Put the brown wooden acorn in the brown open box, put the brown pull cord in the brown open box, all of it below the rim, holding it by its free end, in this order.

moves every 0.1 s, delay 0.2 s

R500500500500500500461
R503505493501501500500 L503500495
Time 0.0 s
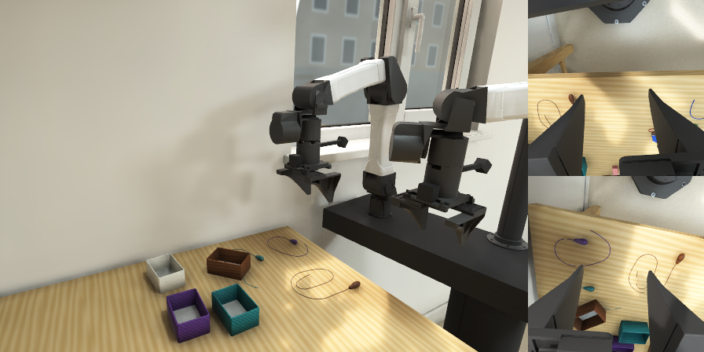C516 R534572448500600499562499421075 L586571394499600502558502419075

R507513481502503501500 L508500488
R511520465502505502500 L517500477
R515526450502506502500 L524498464
R515529440502508503500 L524492459
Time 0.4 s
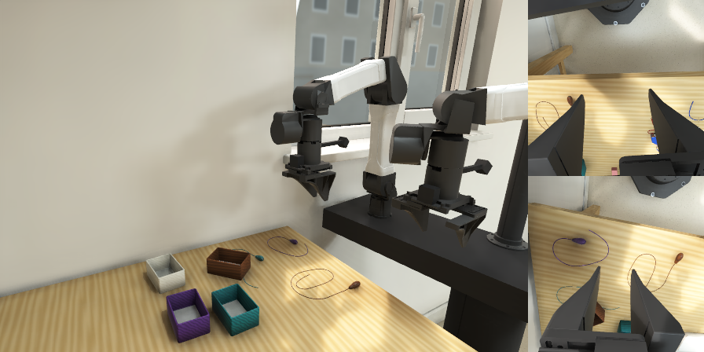C516 R535572446499600499562500421036 L587572393501600502558501419075

R512528434500509504500 L519489463
R511527432500511505500 L512490474
R511526431499511506500
R509527432498512507500
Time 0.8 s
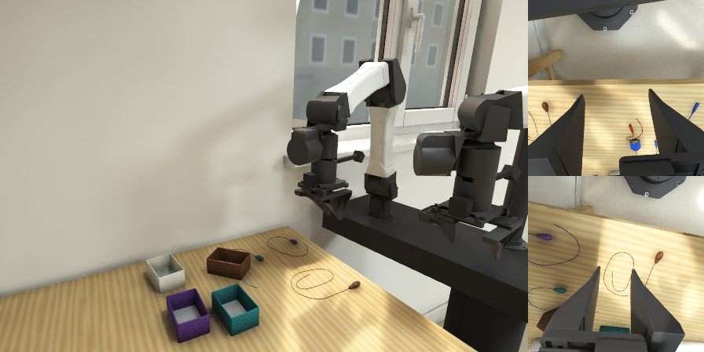C516 R542579430500600501562501421036 L596572382504600501560499420075

R508532438498511506500 L498498497
R507538454499511505500
R505543472501510503500
R502538486502508503500
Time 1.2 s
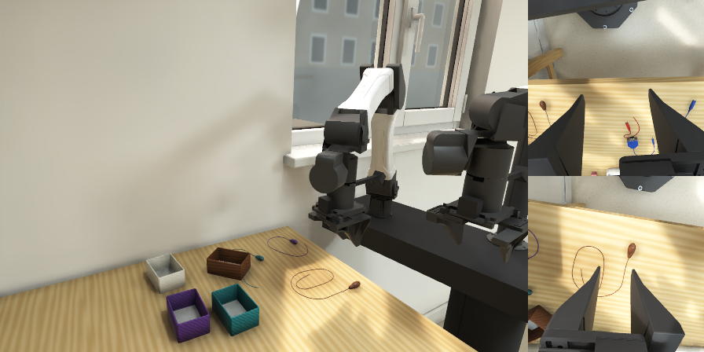C516 R548587413498600501558502418036 L597572380502600502559500419075

R500528494
hold
hold
R500512500
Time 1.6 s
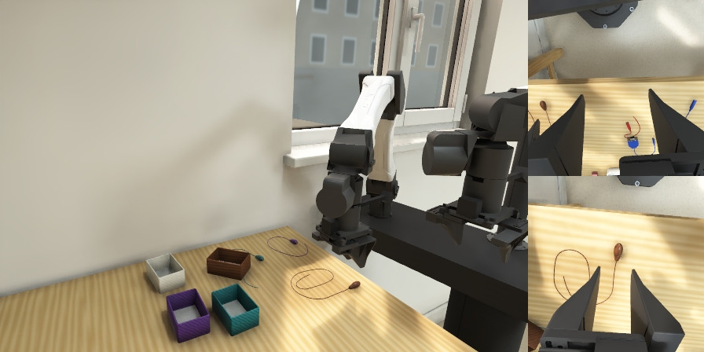C516 R549595408498600502552503415036 L596572380502600502559500419075

R501519501502501501500
R503528502
R504537504
R505542504503500500500
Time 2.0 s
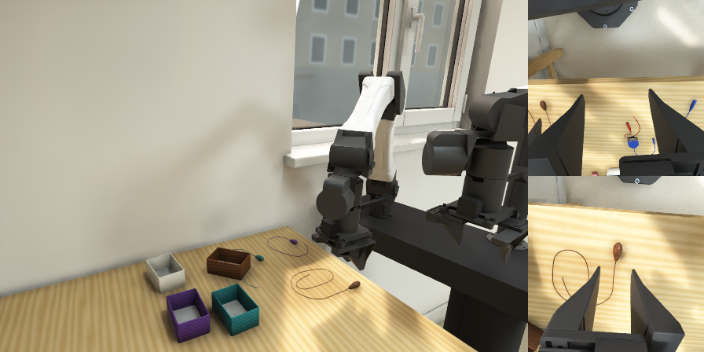C516 R549596407497600501552502414036 L596572380502600502559500419075

R503541502
R501536499
R499527498
hold
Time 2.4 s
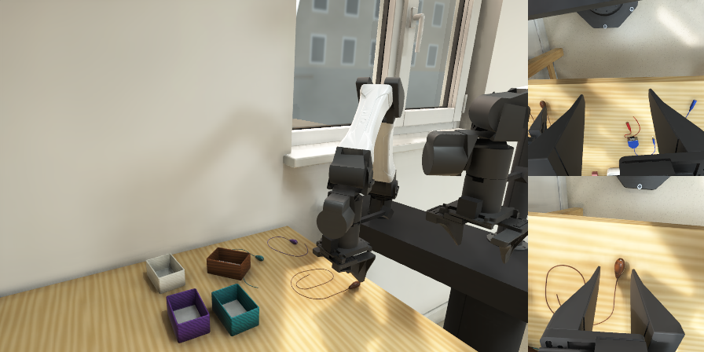C516 R550606409498600503552504415036 L596572380502600502559500419075

hold
hold
R501510502501501501464
hold
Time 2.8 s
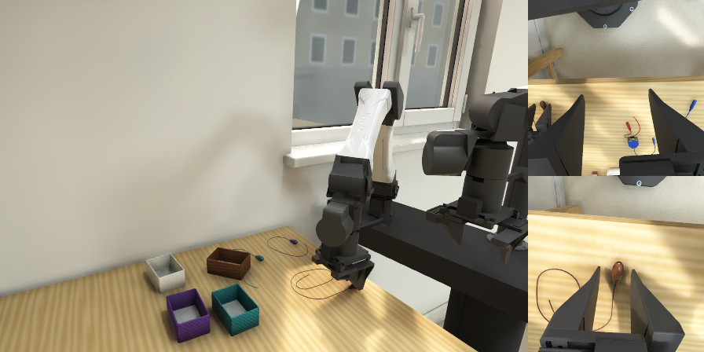C516 R550609408497600502552503415036 L596572380502600502559500419075

hold
hold
R502508503
hold
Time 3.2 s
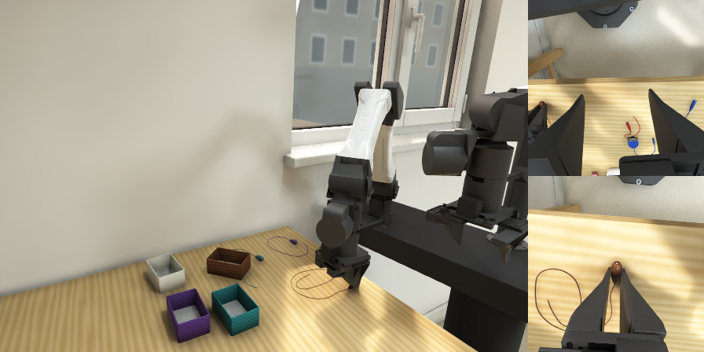C516 R550609407497600501552503415012 L596572380502600502559500419075

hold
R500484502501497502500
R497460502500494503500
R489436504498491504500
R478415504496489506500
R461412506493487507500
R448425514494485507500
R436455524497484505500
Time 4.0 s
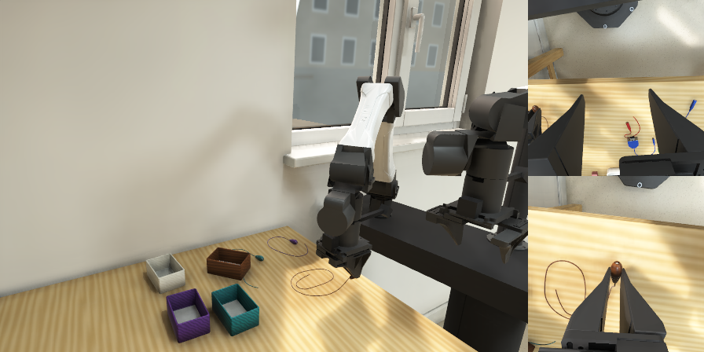C516 R548600408496600500556502417012 L596572380502600502559500419075

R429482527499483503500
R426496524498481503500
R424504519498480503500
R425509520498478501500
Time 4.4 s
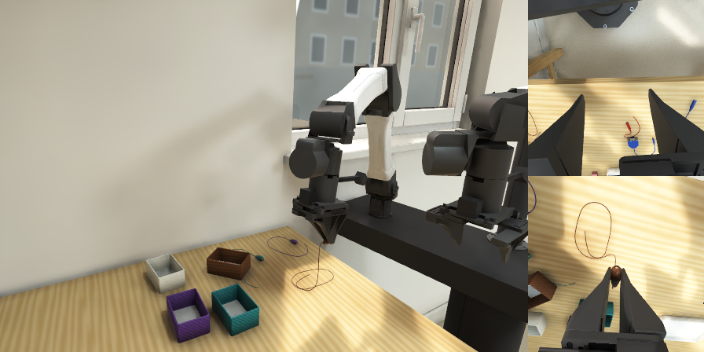C516 R531582410488599491562500422012 L596572380502600502559500419075

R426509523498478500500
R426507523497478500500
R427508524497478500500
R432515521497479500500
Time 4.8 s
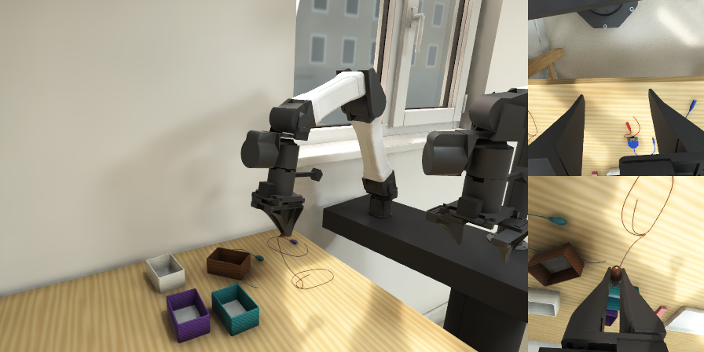C516 R507582417485598488572502430012 L596572380502600502559500419075

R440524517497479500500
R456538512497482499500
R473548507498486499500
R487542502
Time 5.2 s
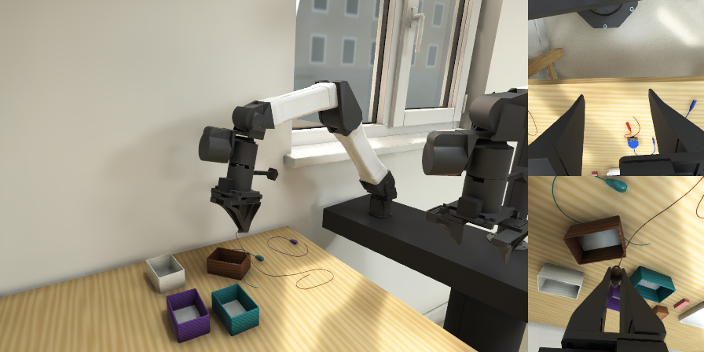C516 R484584423482597482580504441012 L596572380502600502559500419075

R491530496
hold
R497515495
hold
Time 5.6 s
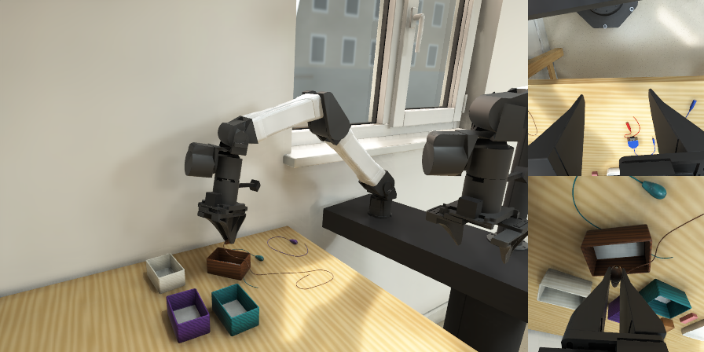C516 R478593426484597481586504448012 L596572380502600502559500419075

hold
R500523497498497498500
R500531496497496499500
R500543497
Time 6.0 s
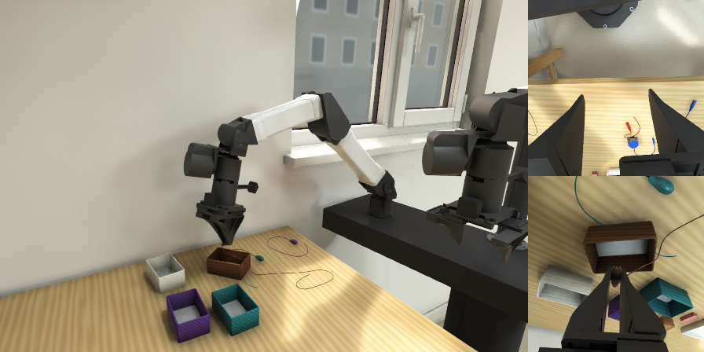C516 R476593425482596479586505449012 L596572380502600502559500419075

R501551498496496499500
R499550497496497499500
R498545497
R496535497
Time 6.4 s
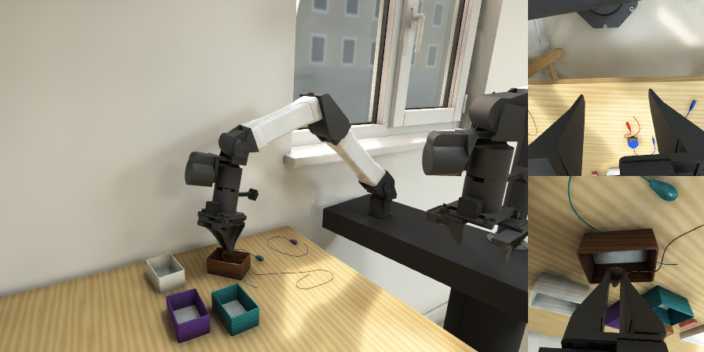C516 R477599425483596478587504451012 L596572380502600502559500419075

R496525498
hold
hold
R501515501
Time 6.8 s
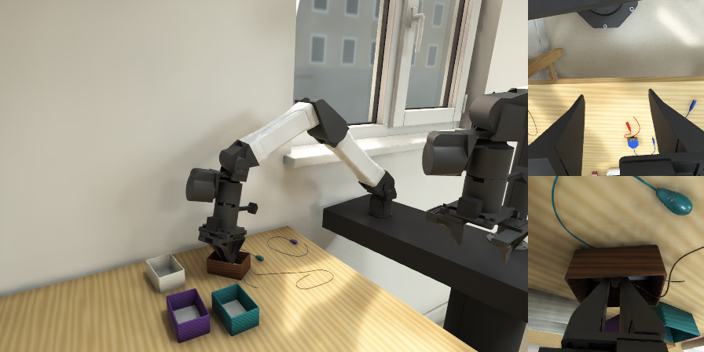C516 R477607425483596476587503451012 L596572380502600502559500419075

hold
R503515502500499498510
R503515502500499497507
hold
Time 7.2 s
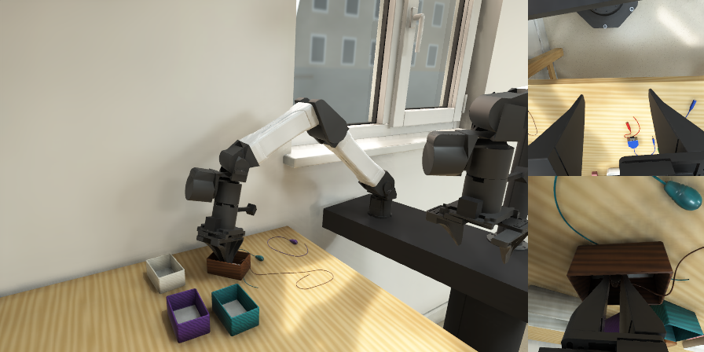C516 R476607424481595475587504451012 L596572380502600502559500419075

hold
hold
hold
hold
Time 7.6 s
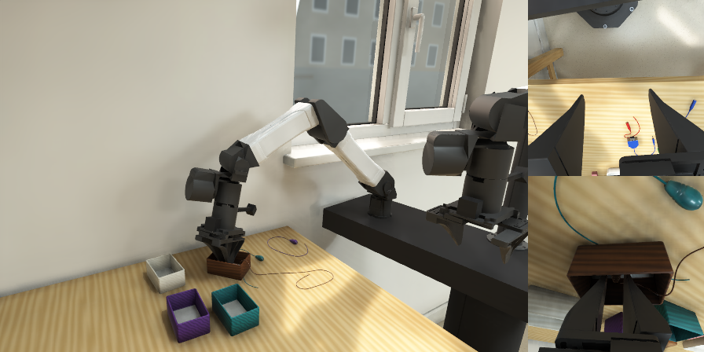C516 R475607424481595475587504451019 L596572380502600502559500419075

hold
hold
hold
hold
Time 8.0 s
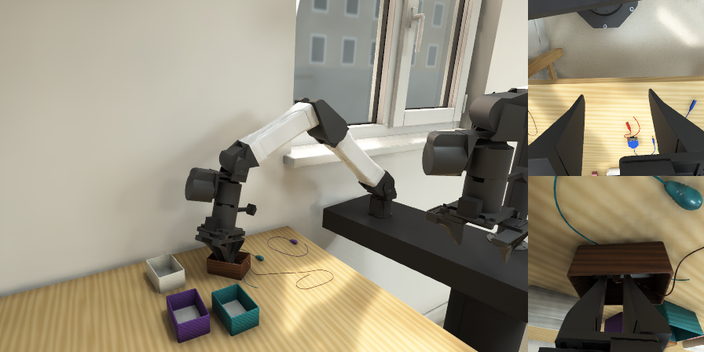C516 R475607424481595475587504451019 L596572380502600502559500419075

hold
hold
hold
hold
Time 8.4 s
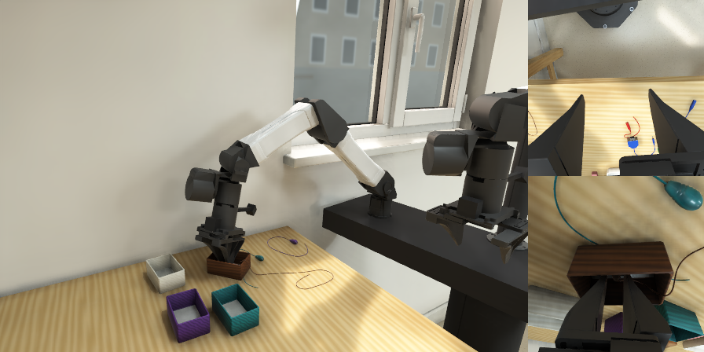C516 R475607424481595475587504451019 L596572380502600502559500419075

hold
hold
hold
hold
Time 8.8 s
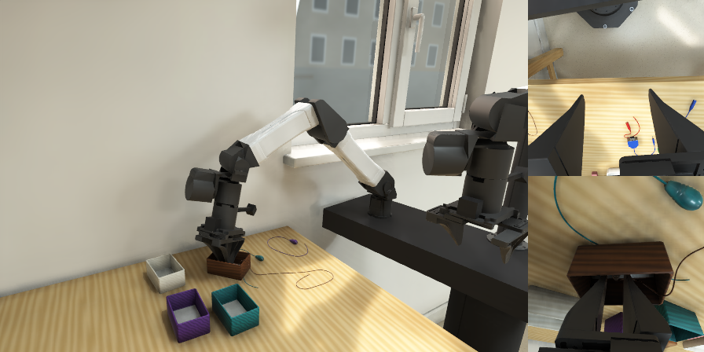C516 R475607424481595475587504451019 L596572380502600502559500419075

hold
hold
hold
hold
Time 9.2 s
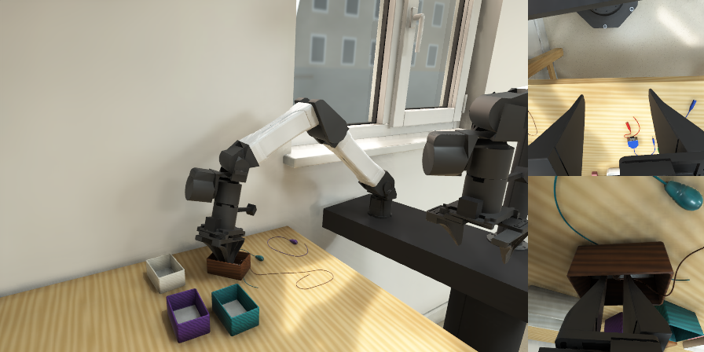C516 R475607424481595475587504451019 L596572380502600502559500419075

hold
hold
hold
hold
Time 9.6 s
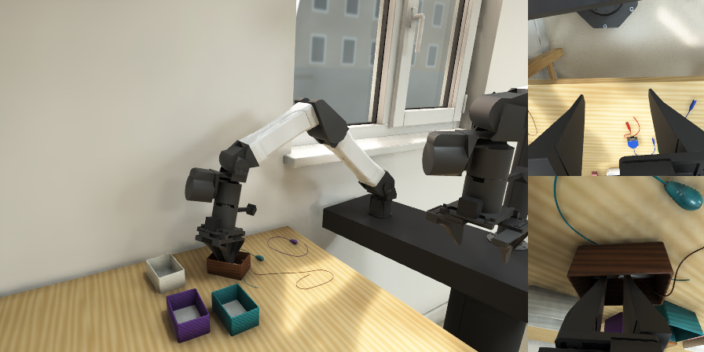C516 R475607424481595475587504451019 L596572380502600502559500419075

hold
hold
hold
hold
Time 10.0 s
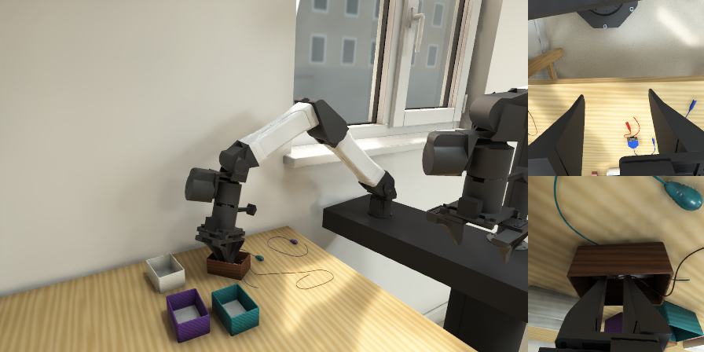C516 R476607424481595476587504451019 L596572380502600502559500419075

hold
hold
hold
hold
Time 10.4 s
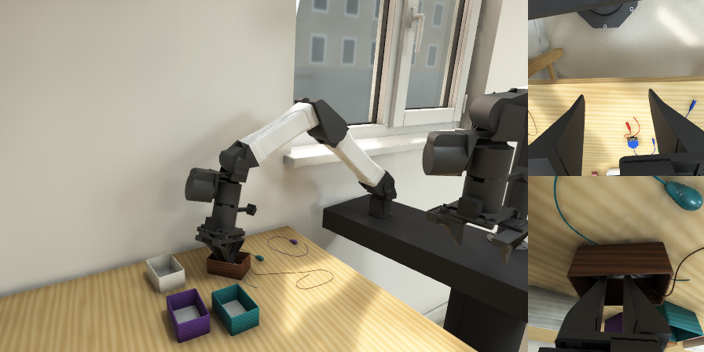C516 R476607424481595476587504451019 L596572380502600502559500419075

hold
hold
hold
hold
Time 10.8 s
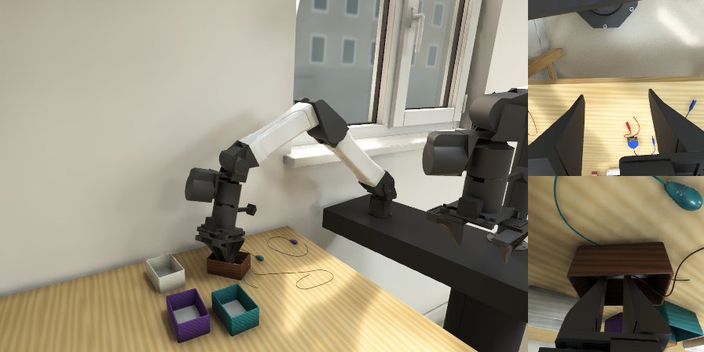C516 R476607424481595476587504451019 L596572380502600502559500419075

hold
R501489502500500498504
R500465502500502499500
R505442501502505499500
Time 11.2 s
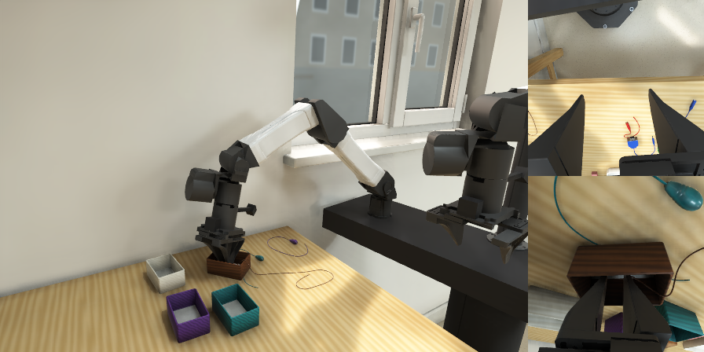C516 R476607424482595476587504451019 L596572380502600502559500419075

R512425498504507498500
R535427496507510496500
R560437495510512493500
R579455489510513493500
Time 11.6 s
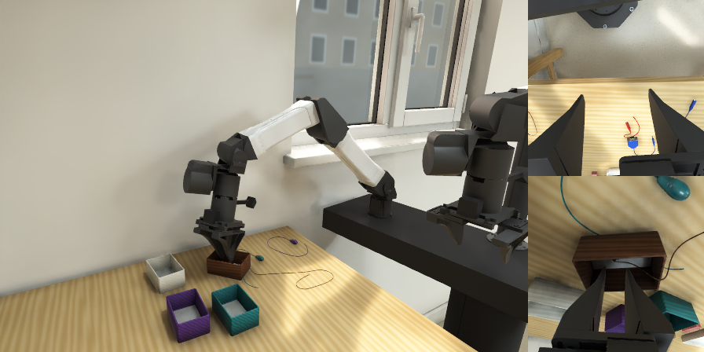C516 R476600423483596477587503450023 L597572380502600502559500419075

R587475485509513494500
R589494489509514493500
R582506493509516494500
R568516496509517496500
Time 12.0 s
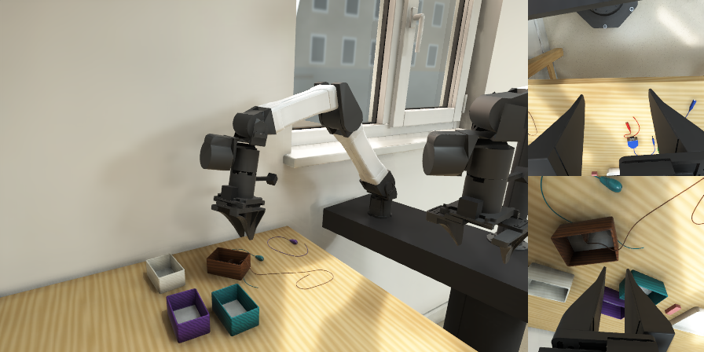C516 R492585419485597483583503444023 L597572380502600502559500419075

R555525495507517498500
R535535495507515499500
R519543496506513500500
R504535497504510501500
